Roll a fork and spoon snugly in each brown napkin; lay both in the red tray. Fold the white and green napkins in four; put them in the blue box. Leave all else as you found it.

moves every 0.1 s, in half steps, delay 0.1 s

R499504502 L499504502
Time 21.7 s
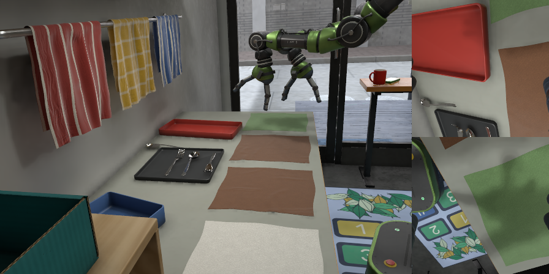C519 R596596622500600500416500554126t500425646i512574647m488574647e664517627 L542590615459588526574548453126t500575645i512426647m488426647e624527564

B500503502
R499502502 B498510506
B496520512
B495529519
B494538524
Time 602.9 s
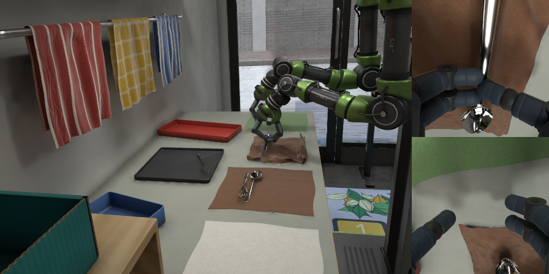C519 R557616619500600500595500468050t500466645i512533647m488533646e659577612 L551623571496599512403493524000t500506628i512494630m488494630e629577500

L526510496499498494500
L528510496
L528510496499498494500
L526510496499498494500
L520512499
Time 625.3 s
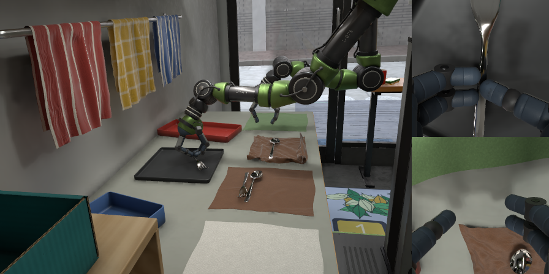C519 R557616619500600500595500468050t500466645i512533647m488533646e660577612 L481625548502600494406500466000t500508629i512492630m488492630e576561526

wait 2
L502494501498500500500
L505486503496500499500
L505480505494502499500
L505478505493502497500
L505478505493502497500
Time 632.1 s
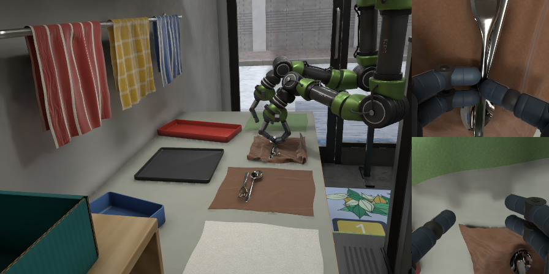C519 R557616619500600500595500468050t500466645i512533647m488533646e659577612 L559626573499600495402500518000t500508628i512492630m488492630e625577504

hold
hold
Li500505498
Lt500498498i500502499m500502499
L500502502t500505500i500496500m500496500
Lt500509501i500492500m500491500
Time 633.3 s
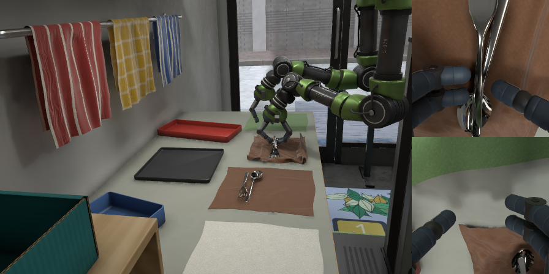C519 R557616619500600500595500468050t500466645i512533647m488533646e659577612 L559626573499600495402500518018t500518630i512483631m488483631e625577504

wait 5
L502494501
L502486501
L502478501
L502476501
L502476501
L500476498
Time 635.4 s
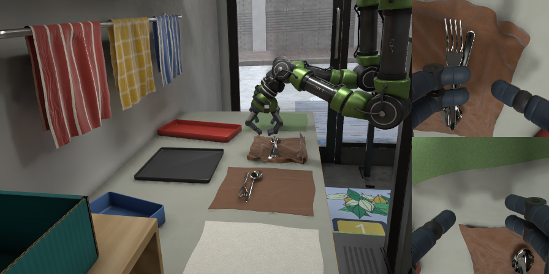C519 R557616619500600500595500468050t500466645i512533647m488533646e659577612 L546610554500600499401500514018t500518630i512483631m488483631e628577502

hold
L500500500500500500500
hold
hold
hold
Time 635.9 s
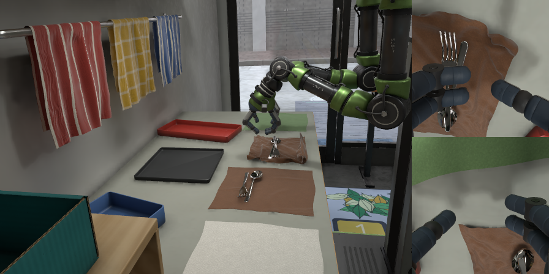C519 R557616619500600500595500468050t500466645i512533647m488533646e659577612 L544609551500600500401500514018t500518630i512483631m488483631e628577502

Lt500502502i500498502m500498502
Lt500514512i500486511m500486511
Lt500535518i500465517m500466517
Lt500548514i500455514m500455514
Lt500542505i500460506m500460506
hold
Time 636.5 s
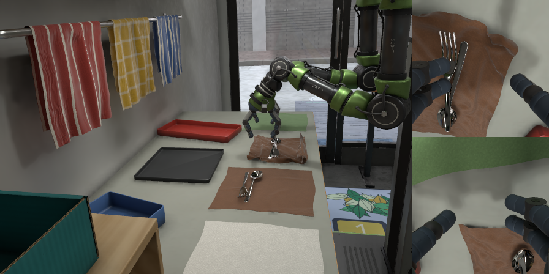C519 R557616619500600500595500468050t500466645i512533647m488533646e659577612 L544609551500600500401500514077t500548647i512454647m488454647e628577502

Lt500512498i500486498m500485498
Li500492499
hold
R502502500 Lt500491500i500510500m500510500
R499502496 L500504502t500488500m500512500
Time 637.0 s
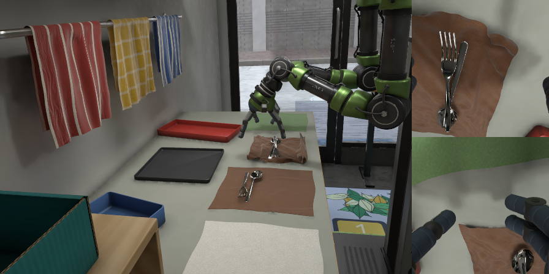C519 R557616619500600500595500468050t500466645i512533647m488533646e659577612 L544609551500600500401500514126t500575646i512427647m488426647e628577502

R498502490t500501500i500499500m500499500 L496506501t500489500i500511500m500511500
R495500489 L496506501t500490499i500510499m500510499
R495502487t500502500i500498500m500498500 L494506501t500489500i500510500m500511500
R495502487t500501500i500499500m500499500 L496506501t500489500i500511500m500511500
R495502487t500502500i500498500m500498500 L496506501t500489500i500511500m500512500
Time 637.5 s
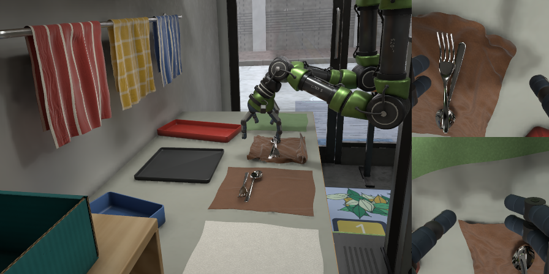C519 R556616617500600500595500468049t500467645i512532647m488532646e659577612 L543609551500600500401500514098t500559646i512443647m488443647e628577503

R495500489t500501500i500499500m500499500 L496506501t500489500i500511500m500511500
R495500489 L494506501t500489500i500511500m500511500
R495502487 L494506499t500489500i500512500m500512500
R495502487500498500500 L494506499t500489500i500512500m500512500
R495502487 L496506499t500488500i500512500m500512500
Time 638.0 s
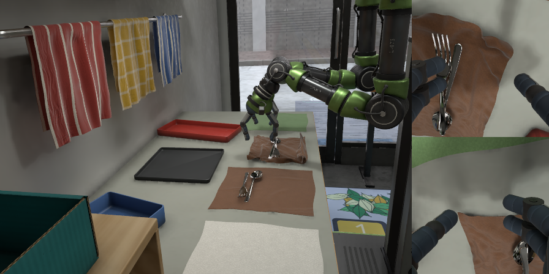C519 R555616613500600500595500468046t500468645i512531647m488531646e657577613 L541611551500600500401500514066t500542646i512459647m488459647e627577503

R495502489t500501500i500499500m500499500 L496506501t500495500i500503500m500502500
R495502489 L496506501t500495499i500504499m500504499
R495502489t500502500i500498500m500498500 L494506501t500496500i500504500m500504500
R495502487t500501500i500499500m500499500 L494508501t500496499i500504499m500504499
R495502487t500502500i500498500m500498500 L496508501t500492498i500507499m500506499
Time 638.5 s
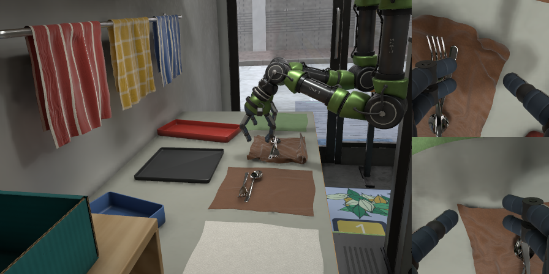C519 R553616610500600500595500469044t500469645i512530647m488530646e656577613 L540612551500600500401500514045t500532645i512469646m488469646e627577504

R495502487t500501500i500499500m500499500 L496506501t500498500i500501500m500501500
R495500487 L496506501t500495499i500504499m500504499
R495500489 L496506501t500502501i500499501m500499501
R495502489 L496506501m500500501
R495502489 L494506499i500499501m500499501
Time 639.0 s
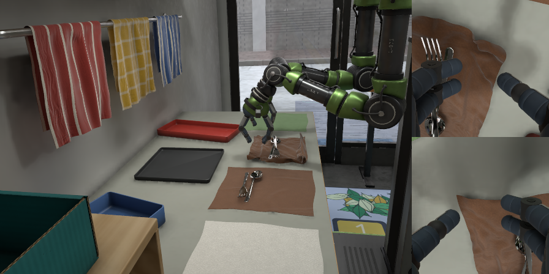C519 R552616607500600500595500469042t500470645i512529647m488529646e654577613 L538613550500600500401500514035t500526645i512474646m488474646e626577504

R495502487500498500500t500501500i500499500m500499500 L494506499
R495502487 L496506499
R497504488 L496508501
R498508492 L499512502
R497510497 L499516502
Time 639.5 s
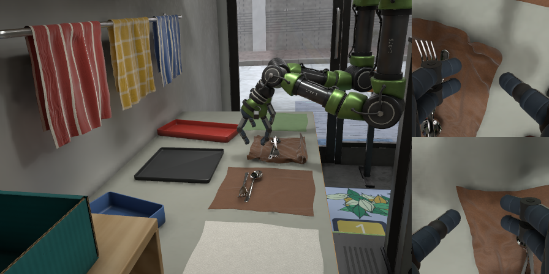C519 R550616604500600500595500470040t500471645i512528647m488528646e652577613 L537614550500600500401500514038t500528645i512473647m488473647e626577504

R498512499 L499518504
R498512499 L499518504
R498514499 L501518504
R498514500t500501500i500499500m500499500 L500518502
R498514500 L500518502
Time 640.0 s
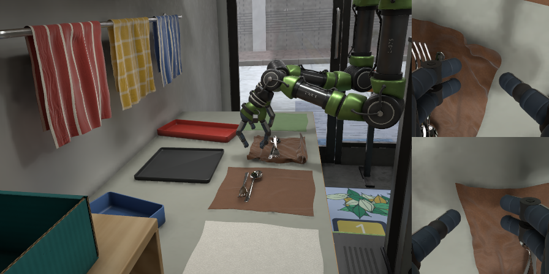C519 R549618603500600500595500470040t500471645i512528647m488528646e651577613 L536617550500600500401500514038t500528645i512473647m488473647e625577505

R498512500 L499518502
R498514499 L499518502
L500514502
R500508500
hold
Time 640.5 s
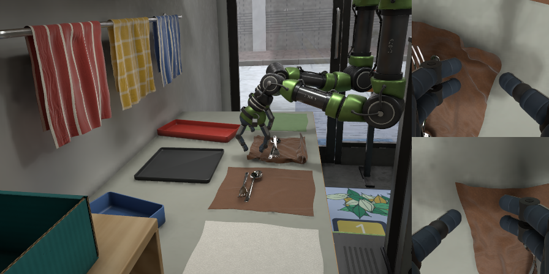C519 R549621603500600500595500470038t500472645i512527647m488527646e651577613 L536620550500600500401500514038t500528645i512473647m488473647e626577504

hold
hold
R503508503 L501510504
R503514503 L501516504
R501520504 L501522504
R500522502 L501522504
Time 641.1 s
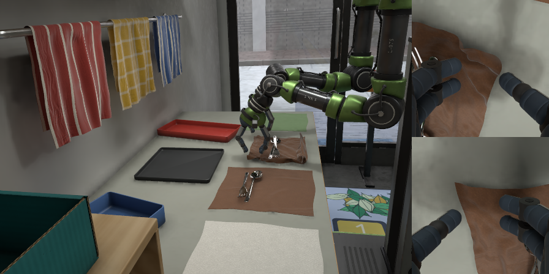C519 R549622602500600500595500470038t500472645i512527647m488527646e651577613 L535622550500600500401500514038t500528645i512473647m488473647e626577504

R500522502 L501522504
R500522502 L499522504
R500522502 L499522502
R502522501 L499522502
L500516502
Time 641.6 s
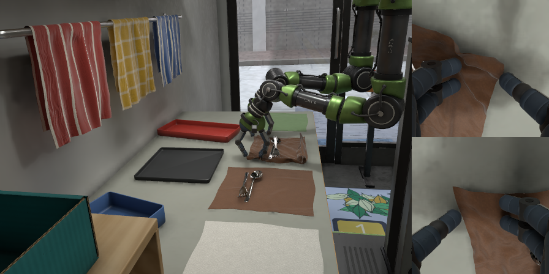C519 R548626602500600500595500470038t500472645i512527647m488527646e651577613 L535626551500600500401500514038t500528645i512473647m488473647e626577504

hold
hold
R501504504
Ri500501500 Lm500501500
hold
R502504501t500505500i500495500m500495500 Lt500496500i500505500m500505500
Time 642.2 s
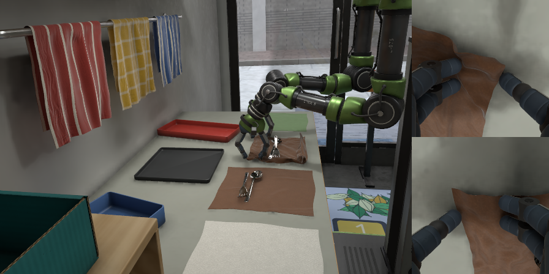C519 R548628602500600500595500470038t500472645i512527646m488527646e651577613 L535628551500600500401500514038t500528645i512473647m488473647e625577505

R504504501i500496500 L506506501
R506504501t500505500i500496500 L509506502t500496500
R506504501t500505500i500495500m500495500 L509506502t500496500i500505500m500505500
R506504501t500505500m500495500 L508506500t500496500i500505500m500505500
R508504500t500505500i500496500 L508506500t500496500i500505500m500505500
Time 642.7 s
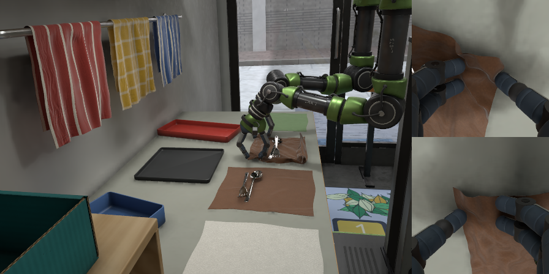C519 R549628602500600500595500470029t500477645i512523646m488523646e652577613 L536628550500600500401500514030t500524645i512476646m488476646e626577504

R509504502t500505500i500495500m500495500 L508506500t500496500i500505500m500505500
R509504502t500505500m500495500 L508506500t500496500i500505500m500505500
R508504500t500505500i500496500m500495500 L508506500t500496500i500505500m500505500
R508504500t500505500i500496500m500495500 L510506500t500496500i500505500m500505500
R508504500t500505500i500496500m500495500 L510506500t500496500i500505500m500505500
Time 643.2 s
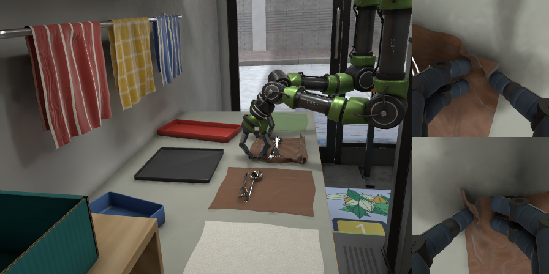C519 R550628602500600500595500470015t500485645i512517646m488516647e653577613 L537628550500600500401500514018t500517645i512482646m488482646e627577503

R510504500t500505500i500496500m500495500 L510506500t500496500i500505500m500505500
R510504500t500505500i500496500m500495500 L508506500t500495500i500505500m500505500
R510504500t500505500i500496500m500495500 L510506500t500495500i500505500m500505500
Rt500505500i500496500m500495500 Lt500495500i500505500m500505500
Rt500506500i500496500m500495500 Lt500495500i500505500m500505500
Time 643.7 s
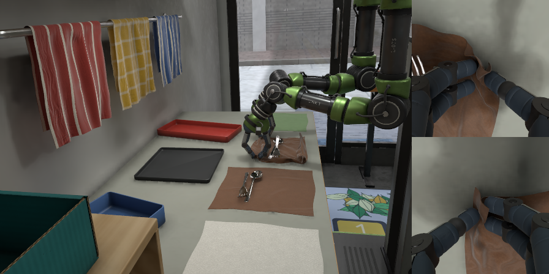C519 R552628601500600500595500470003t500491646i512512646m488510647e654577613 L539628550500600500401500514006t500512646i512488646m488488646e628577503

Rt500506500i500496500m500495500 Lt500495500i500505500m500505500
Rt500506499i500496500m500494499 Lt500494500i500505500m500505500
R506502501t500505499i500495500m500493499 L508502500t500494500i500505500m500505500
R510496500t500503499i500495500m500498499 L514496499t500493499i500505500m500505500
R515488501i500494500 L518490498t500493499i500506500m500506500
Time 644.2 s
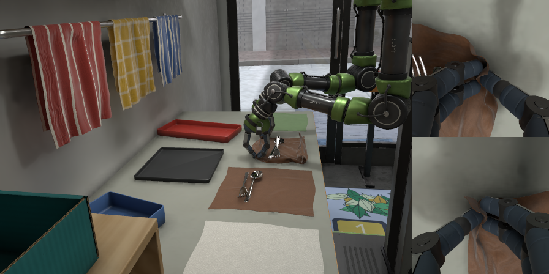C519 R552627601500600500595500470000t500494647i512508647m488508648e655577613 L539627550499600500401499514000t500508647i512494647m488494647e629577502

R516482500i500493499 L518484498t500495498i500504499m500503499
R518480500t500504498i500497498m500496498 L516478498t500489495i500508496m500508496
R516480498t500509496i500494497m500492497 L516478498t500483492i500512494m500512494
R514484499t500514493i500490495m500489496 L514484499t500482491i500514494m500513494
Rt500516492i500487494m500487495
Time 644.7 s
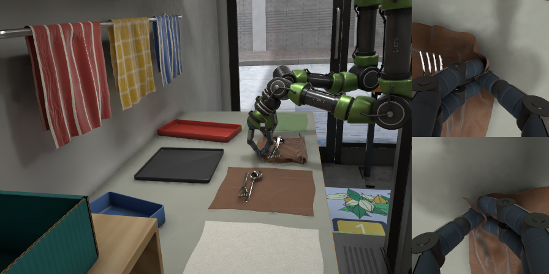C519 R555623600500600500595500470000t500495647i512507648m488508647e657577614 L542623549500600500401500514000t500507647i512494648m488495647e631577501

hold
hold
L502500501
hold
hold
hold
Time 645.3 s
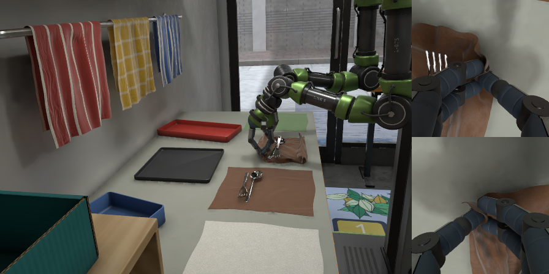C519 R556623600500600500595500470000t500495646i512507647m488507647e658577614 L543623549500600500401500514000t500507647i512495648m488495647e631577500

hold
R505498505500500498500 L506498501500500498500
R512496505499500496500 L510496498499500496500
R516494507499500494500 L511494495499500494500
R518492506498500492500 L511492493498500492500
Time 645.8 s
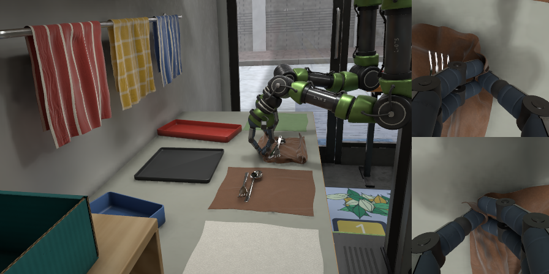C519 R556622600501600500595499470000t500495646i512507647m488507647e658577614 L543622548501600500401501514000t500507647i512495648m488495647e631577500

R516492507498500492500 L511492493498500492500
R516492507498500492500 L511492493498500492500
R515494505498500492500 L511492495498500492500
R517494504498500492500 L511492493496500493500
R517492504498500492500 L513492493497500495500
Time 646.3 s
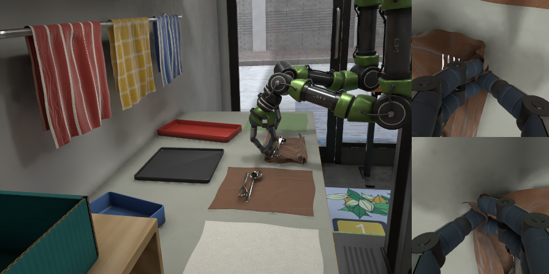C519 R560620601506600499595494470000t500495646i512507647m488507647e658577614 L545620547506600499401506514000t500506647i512495648m488495647e631577501

R516492507 L513494493497500495500
R512496505499500496500
L506498499499500496500
hold
hold
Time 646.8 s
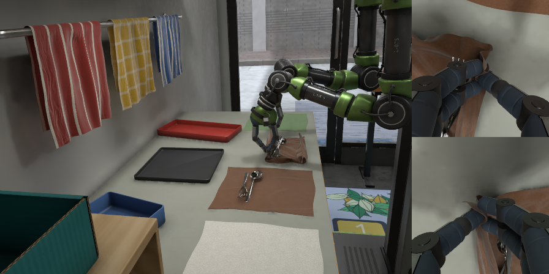C519 R562619601510599498595490470000t500495646i512506647m488507647e658577614 L547619545510600497401510513000t500506647i512495648m488495647e631577501

hold
hold
hold
hold
hold
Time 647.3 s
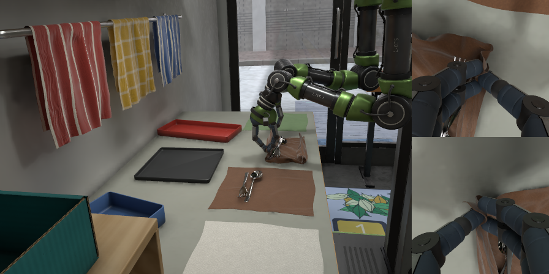C519 R562619601510599498595490470000t500495646i512506647m488507647e658577614 L547619545510599498401511513000t500506647i512495648m488495647e631577501

hold
hold
hold
hold
hold
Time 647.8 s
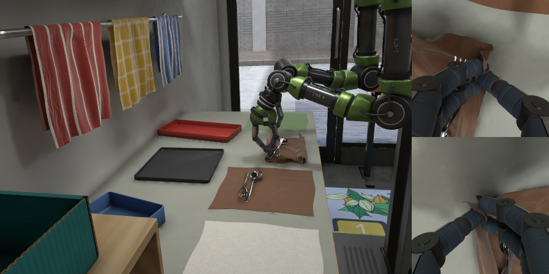C519 R562619601510599498595490470000t500495646i512506647m488507647e658577614 L547619545510599498401511513000t500506647i512495648m488495647e631577501

hold
hold
hold
hold
hold
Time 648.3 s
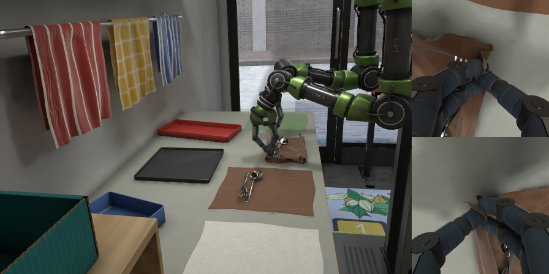C519 R562619601510599498595490470000t500495646i512506647m488507647e658577614 L547619545510599498401511513000t500506647i512495648m488495647e631577501

hold
hold
hold
hold
hold
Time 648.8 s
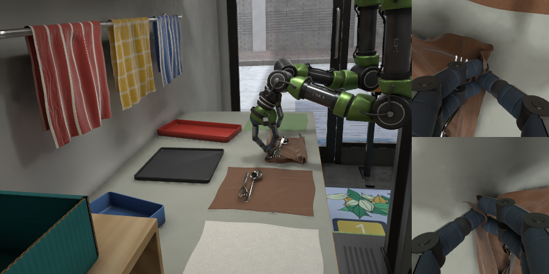C519 R562619601510599498595490470000t500495646i512506647m488507647e658577614 L547619545510599498401511513000t500506647i512495648m488495647e631577501

hold
hold
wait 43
R513502501500500498500 L508502500500500498500
R522504499499500494500 L516504498499500496500
R532506497498500492500 L520504497497500495500
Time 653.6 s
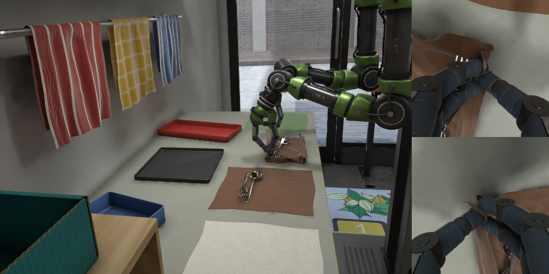C519 R563619601510599498595489470000t500495646i512506647m488507647e658577614 L547619545511599498402511513000t500506647i512495648m488495647e631577501

R534506496498500492500 L522504497496500493500
R535506494498500492500 L522504497496500493500
R534506494498500492500 L522504497498500492500
R532508495 L521504495498500492500
R530512497499500494500 L521506495
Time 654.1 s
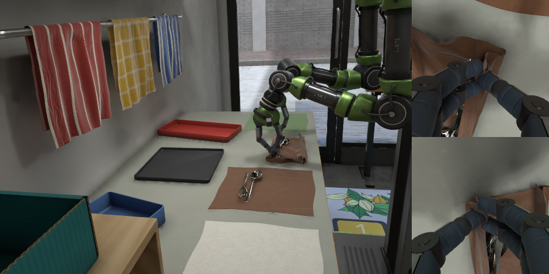C519 R569619600515599496594484470000t500495646i512506647m488507647e662577615 L551619544515599496402516513000t500506647i512495648m488495647e632577500

R530514497499500494500 L520506497499500496500
R528514496 L520508497499500496500
R528512496499500496500 L520508497497500497500
R526512496499500496500 L518508498497500497500
R518510500 L514506499
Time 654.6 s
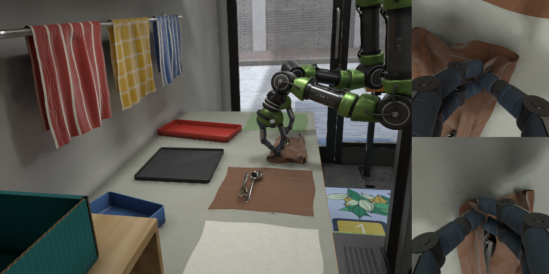C519 R575621598519598496593481470000t500495646i512506647m488507647e665576616 L555620543519598496403519513000t500506647i512495648m488495647e633577499

L508504500500500498500
R505504503 L504502501
hold
hold
hold
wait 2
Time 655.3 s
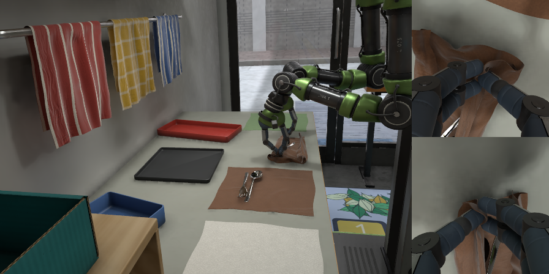C519 R577622597520598495593479470000t500495646i512506647m488507647e666576616 L556621543520598495403520513000t500506647i512495648m488495647e634576499

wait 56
R503506503 L502504501
R505508503 L504506501
R507512503 L504510501
R507512503i500488495 L506510501t500483492i500513494
R509508502t500507495i500495496m500494496 L506508501t500491495i500506496m500505497
R509506502t500492499i500507499m500507499 L508504500t500506498i500493498m500492499
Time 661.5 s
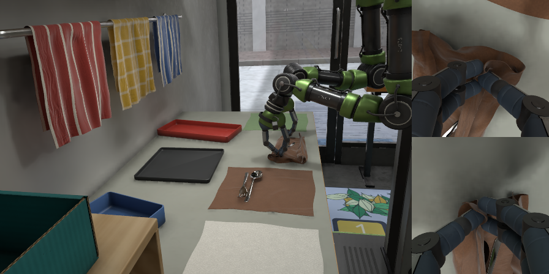C519 R577624597520598495593479470000t500495646i512506647m488507647e667576616 L557622543520598495403521513000t500506647i512494648m488495647e634576498

R511502502t500485499i500514499m500515499 L510502500t500514498i500484498m500483499
R510502500t500480500i500517500m500516500 L510500500t500519499i500482499m500481499
R510500500 L511502502t500515500i500486500m500486500
R508500500t500492500i500507500m500506500 L511502502t500510500m500494500
R508500500m500502500 L513502501t500504501i500498501
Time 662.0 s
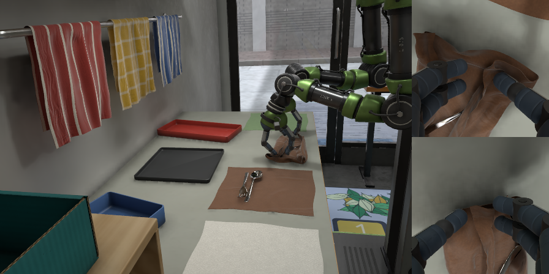C519 R579624597520598495593479470029t500477645i512522646m488522647e668575617 L558622542520598495403520513028t500523645i512478646m488478646e635576498

R508502500 L512502499
R508502500 L510502500
R509500502 L510500500i500501500
R509494502501500504500 L513498501501500504500t500498500
R508488500502500508500t500504499i500498499m500497499 L514494499502500508500
